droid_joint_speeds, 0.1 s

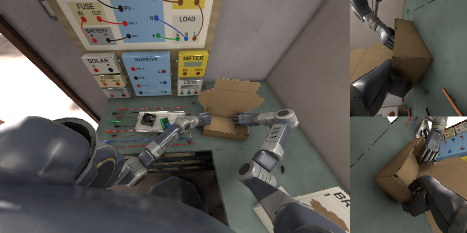R joints 7 39 15 58 31 -91 -127, 596 -225 38, 47 0 -88, -15 98 -8, 29, tips 15 25 123, 21 68 125, 4 70 125, -12 67 121, -28 70 109. L joints -1 10 -23 82 25 -31 -74, 554 -3 26, 70 7 -71, -27 95 -17, 3, tips 10 -36 122, 21 -53 123, 4 -57 123, -13 -59 122, -28 -62 109. Torso joints 615. Base. Head 20 55. Camera 96 24 665, 53 20 -82, 35 -94 0

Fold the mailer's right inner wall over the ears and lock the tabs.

[-0.12, -0.09, -0.20, 0.18, -0.34, 0.16, 0.15, 0.87, 0.001, 0.025, -0.009, 0.000, -0.015, -0.005, 0.000, -0.012, -0.005, 0.000, -0.009, 0.000, -0.001, -0.017, 0.000, 0.00, 0.01, 0.00, -0.01, 0.00, 0.00, 0.00, 1.00, 0.000, 0.000, 0.000, 0.000, 0.000, 0.000, 0.000, 0.000, 0.000, 0.000, 0.000, 0.000, 0.000, 0.000, 0.000, 0.000, 0.000, 0.000, 0.00, 0.00, 0.00]
